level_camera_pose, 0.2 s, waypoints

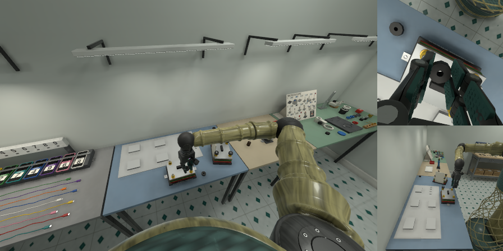R -11 683 430, 1 100 0, -88 0 -47, 27. Base. Camera 830, 0 64 77, 100 0 0
R497671357501600500412500453027 B500500500

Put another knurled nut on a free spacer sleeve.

R486671355500600500441500419017
